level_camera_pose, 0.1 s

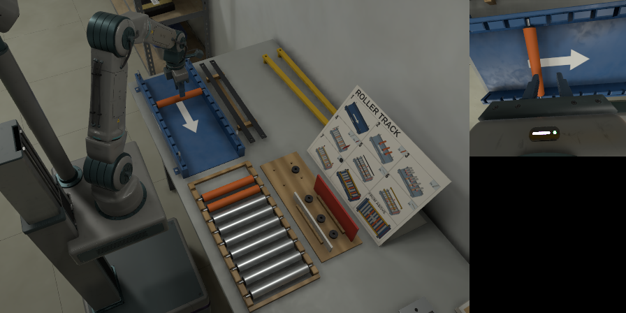R -209 1053 1127, 0 100 1, 43 0 -90, 35. Base. Camera 1967, 0 79 61, 100 0 0
R448763532500600501543500410035 B500500500

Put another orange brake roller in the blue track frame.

R453763520500600500543500410035
